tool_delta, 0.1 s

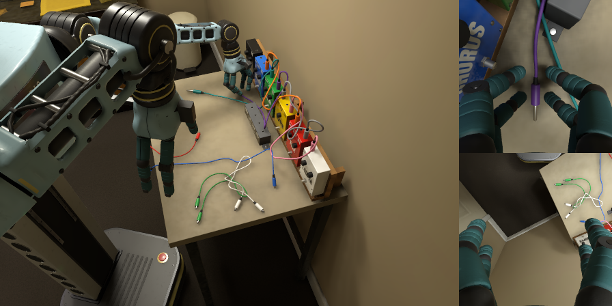R -115 443 354, 0 100 0, 23 0 97, 112, tips 19 -66 131, 19 66 131, -19 66 131, -19 -66 131. L 8 851 987, 19 95 -23, -77 0 -64, 22, tips 19 19 131, 19 -19 131, -19 -19 131, -19 19 131. Base. Camera 888, -3 78 62, 100 4 0

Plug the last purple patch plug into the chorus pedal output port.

R500500500 L496499518500500500501i500500500m500500500r500500500 B500500500
